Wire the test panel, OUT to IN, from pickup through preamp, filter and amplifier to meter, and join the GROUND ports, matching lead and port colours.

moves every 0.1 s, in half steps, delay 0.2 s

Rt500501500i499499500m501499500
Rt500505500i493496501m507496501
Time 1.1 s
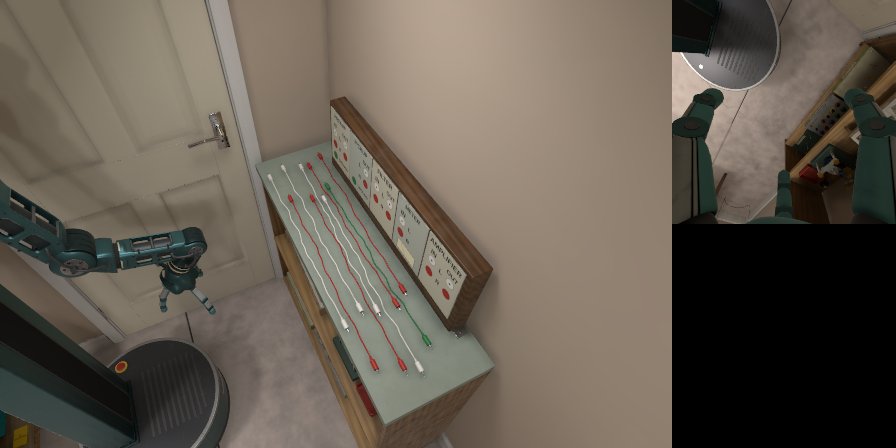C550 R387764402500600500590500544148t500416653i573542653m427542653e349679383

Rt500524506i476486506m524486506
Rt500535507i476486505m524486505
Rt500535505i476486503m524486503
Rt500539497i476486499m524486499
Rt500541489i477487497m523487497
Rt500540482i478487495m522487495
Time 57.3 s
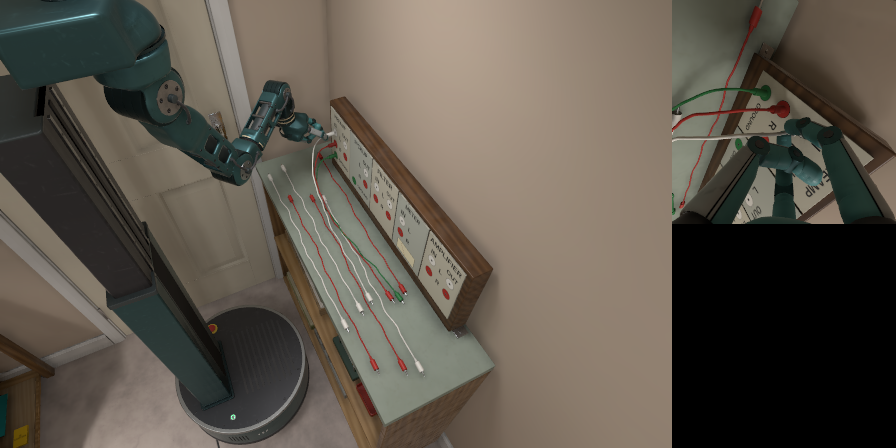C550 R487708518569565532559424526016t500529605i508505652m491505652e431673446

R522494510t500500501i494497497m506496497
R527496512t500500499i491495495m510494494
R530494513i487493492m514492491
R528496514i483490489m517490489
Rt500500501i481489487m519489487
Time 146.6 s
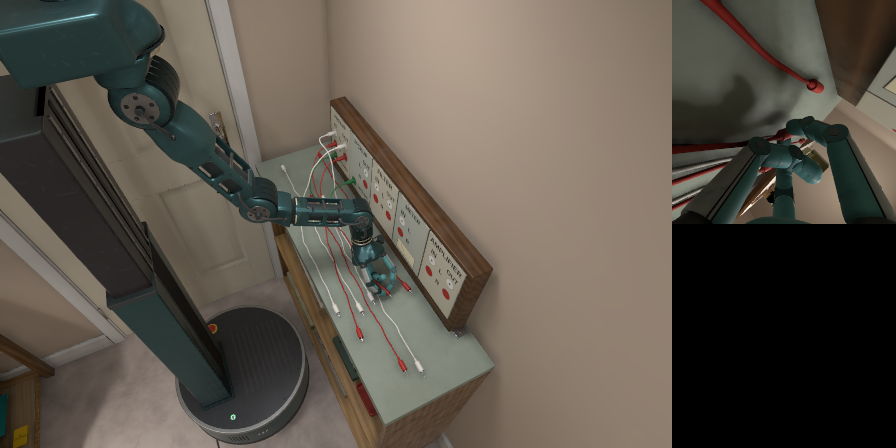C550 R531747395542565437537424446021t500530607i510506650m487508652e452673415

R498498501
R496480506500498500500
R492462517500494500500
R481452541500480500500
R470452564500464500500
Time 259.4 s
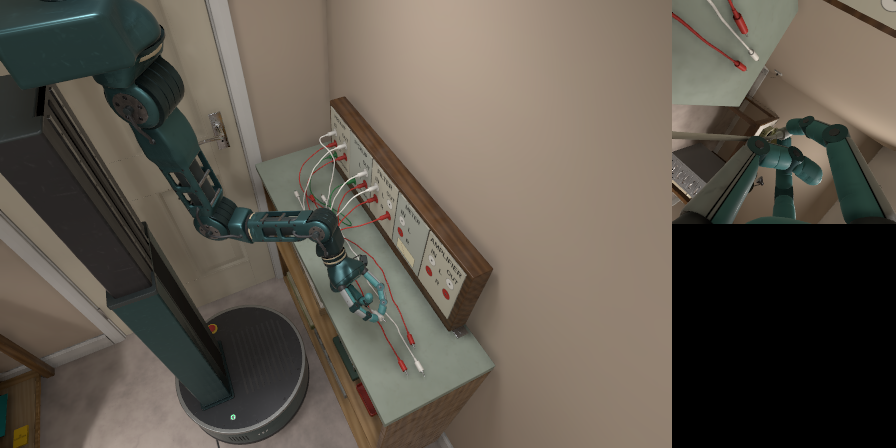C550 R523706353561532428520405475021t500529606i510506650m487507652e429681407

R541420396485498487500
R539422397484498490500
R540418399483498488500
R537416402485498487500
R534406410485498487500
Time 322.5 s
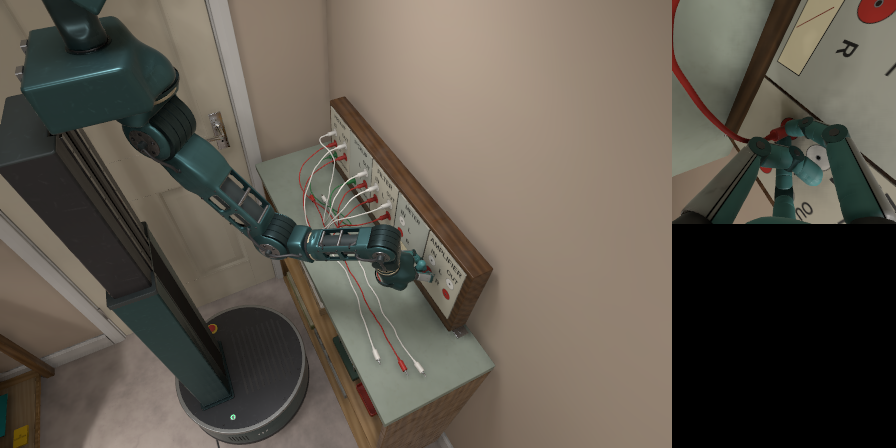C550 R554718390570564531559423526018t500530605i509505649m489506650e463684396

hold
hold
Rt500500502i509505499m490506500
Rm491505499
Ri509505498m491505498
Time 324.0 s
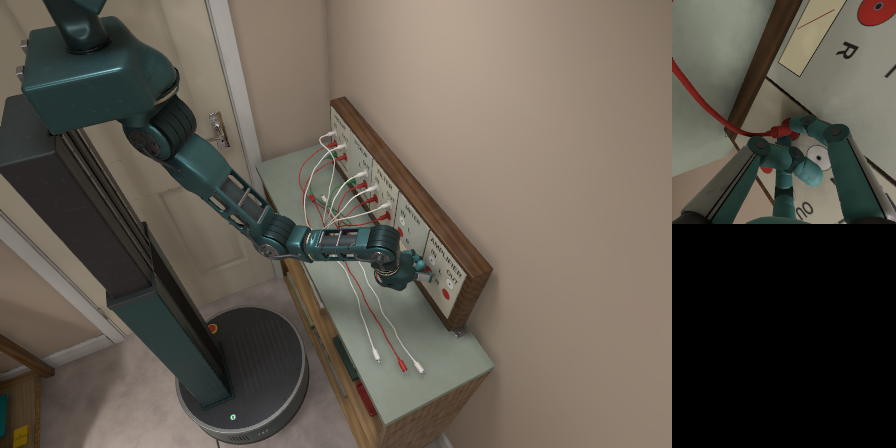C550 R553718390570564532558423526024t500530605i514508653m487508652e463685396

R489504494i510506498
R475508487i510506498m501499503
R467510484i502501500m502499501
R467508484i496498501
R480504489i494496502
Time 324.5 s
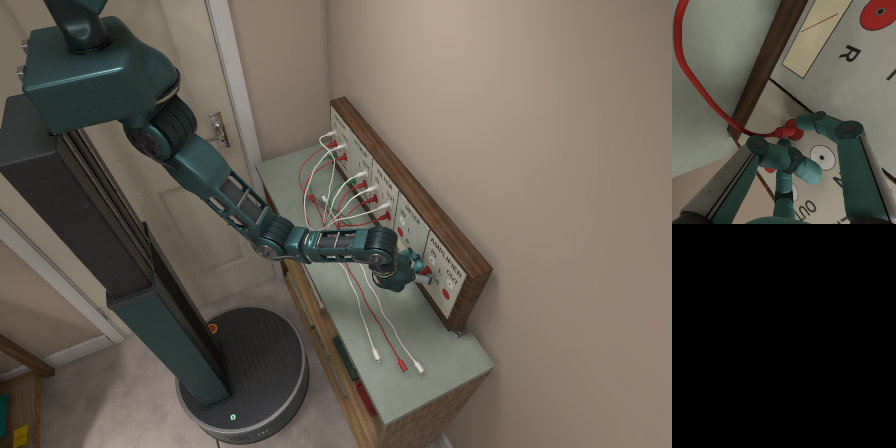C550 R550719388570564532558423526036t500530607i524514650m481511653e459687395

Ri494497501
hold
hold
hold
hold
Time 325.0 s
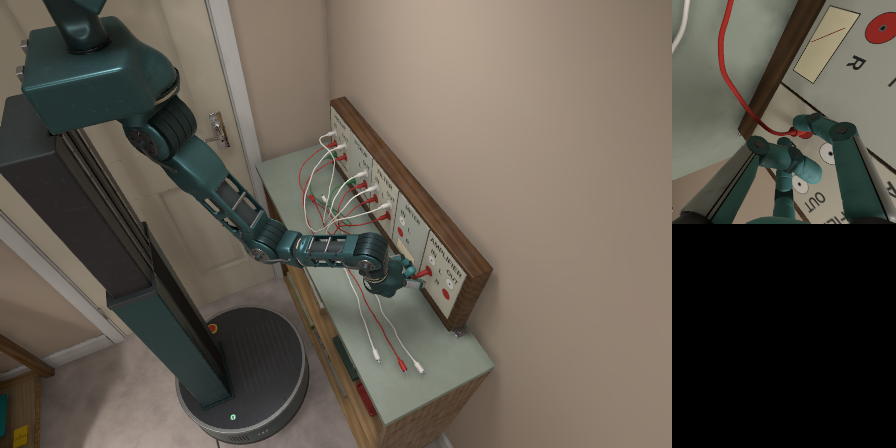C550 R547720387570564532558423526030t500530607i518510652m483510653e457688395

Ri488493498m513492497
hold
Ri489494498
Ri490495497m507496498
Ri486492494m512493495
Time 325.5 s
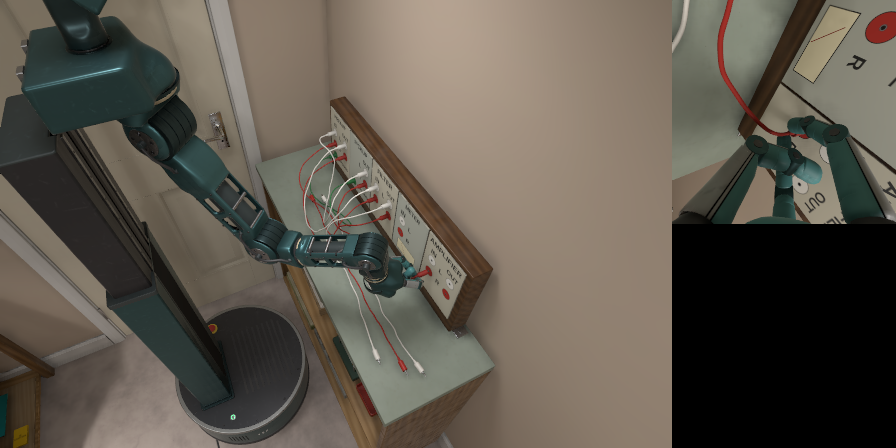C550 R547720387570564532558423526018t500530607i510506652m491505652e458688395

Ri484491492m516491492
Ri482489488m518490489
Rt500500498i480489486m520489486
hold
hold
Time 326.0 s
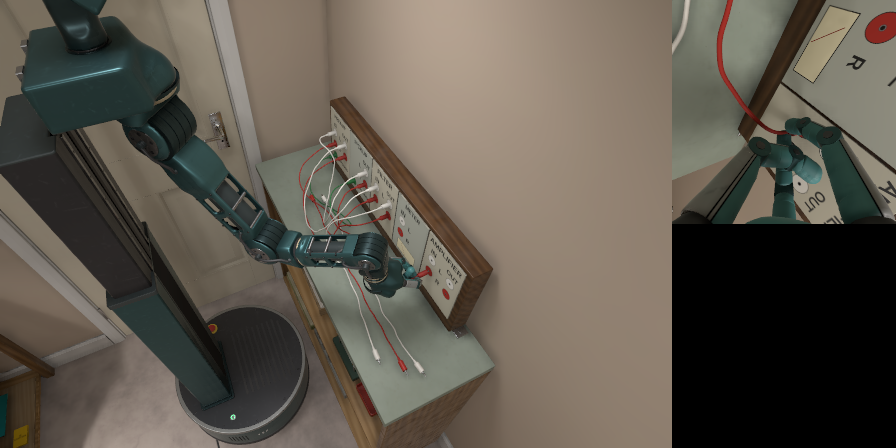C550 R547720387570564532558423526016t500530607i509505653m492505653e458688395

hold
hold
R503500501
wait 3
R508498503
R513494505
R519494509
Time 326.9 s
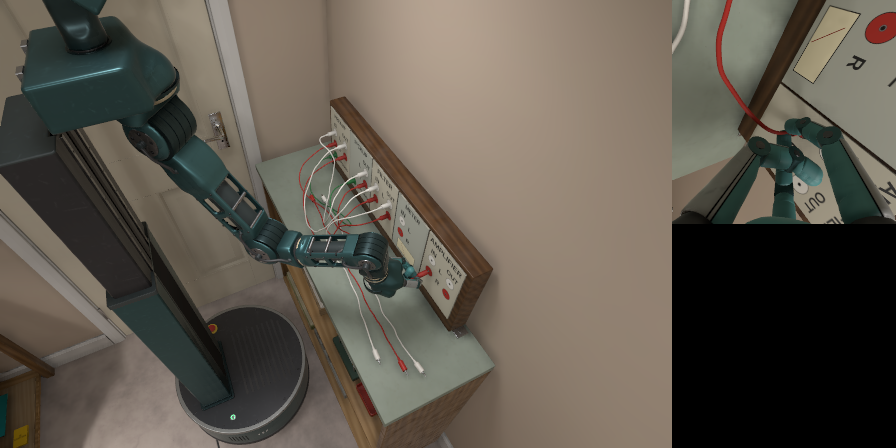C550 R547720387570564532559423526016t500530605i509505653m492505653e458688395

R526494510i492495495m507496495
R530494513i489493491m510494492
R533494514t500500501i486492490m513493490
R531496515t500500502i482490488m517490488
hold
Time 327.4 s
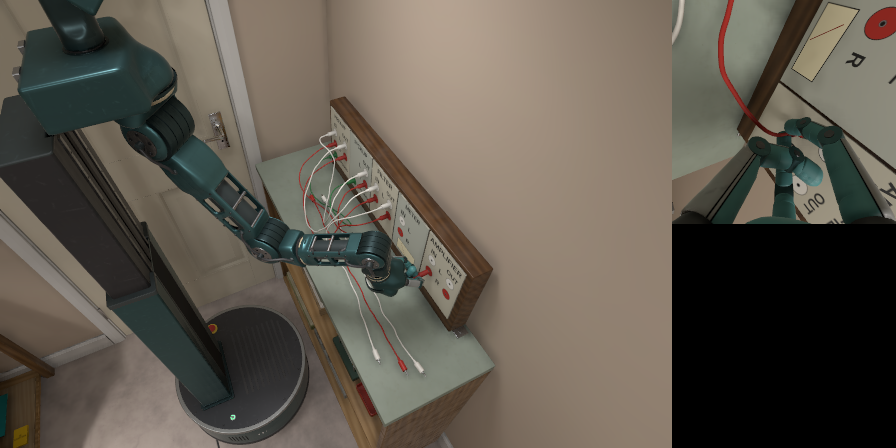C550 R548719387569565531560424526016t500530605i508505651m491505651e460686395

R517496508i483490490m516491491
R510498502
R504498500
R500498500
hold
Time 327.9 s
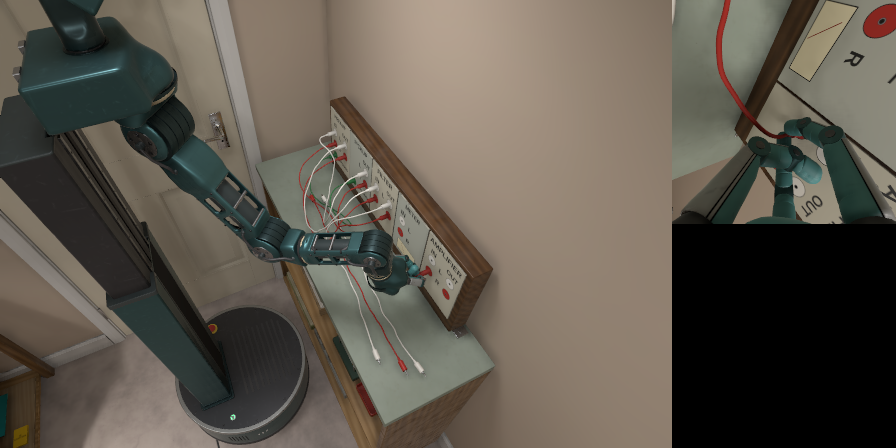C550 R549719388569565532559424526016t500530607i508505651m491505651e460686395

Rt500499498i493496497m509495497
Rt500500499i490494495m513493495
Ri486492493m514492495
R503500503t500500501i496498496m504497497
Ri502501497m497501497
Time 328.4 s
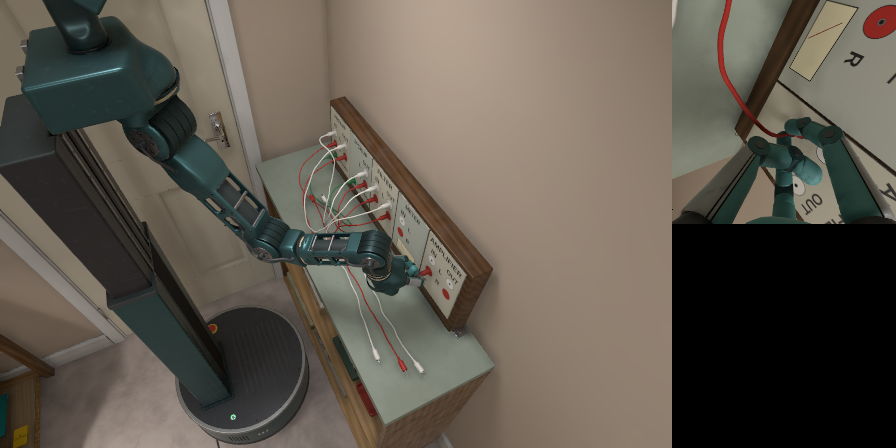C550 R549719387570564532559423526016t500529605i509505652m491505652e459687395

Ri509505499m490506500
Ri510506499m490506499
Ri510506500m491505500
Rt500500499i501501501m499500500
Ri496498501m503498501
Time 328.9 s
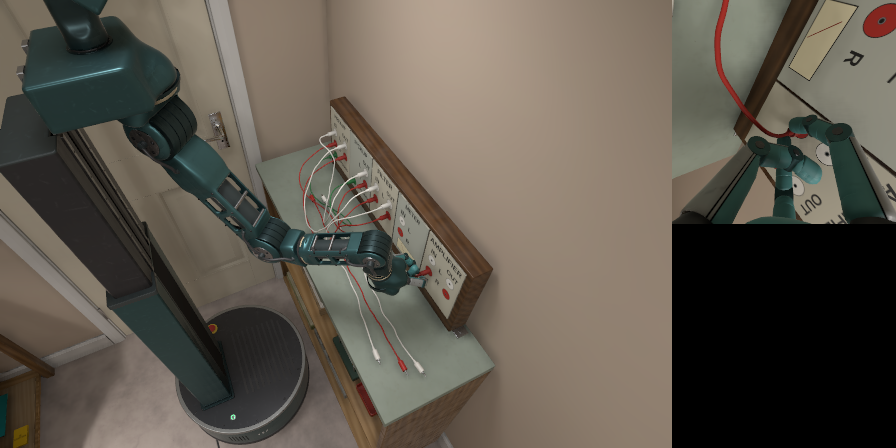C550 R549719388570564532558423526027t500529606i516509651m484509652e459687395

Rt500500499i495497501m505497501
Ri496498501
hold
Rt500500501
hold
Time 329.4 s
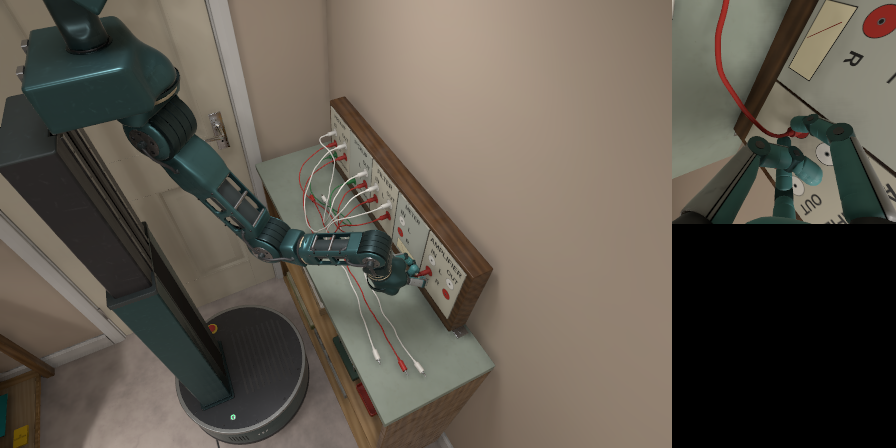C550 R549719388570564532559423526025t500529605i515508653m486508652e459687395

Rt500500501
R497498499
R489482494
R479466488500502500500
R467462471500516496500
R462470454500534491500
R463486442499548494500
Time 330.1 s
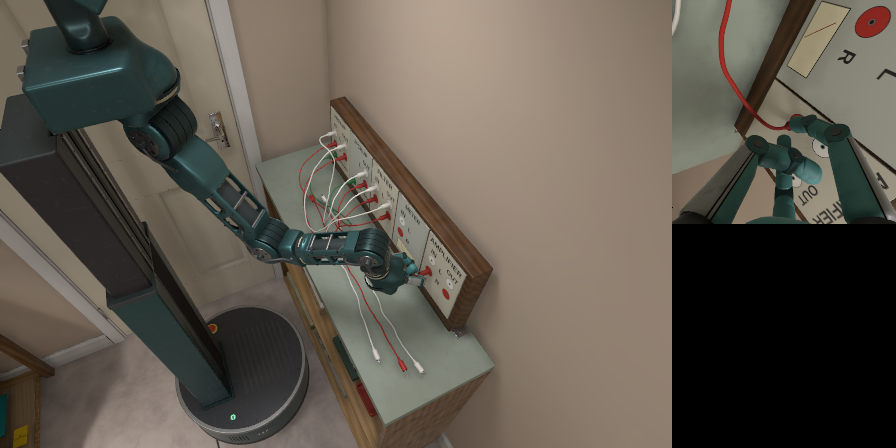C550 R547716386570564531559423526024t500530606i514508653m486508652e458687395

R470502439499556498500
R472516442502560504500
R472528447502562505500
R469538455502560505500
R465548461502560504500
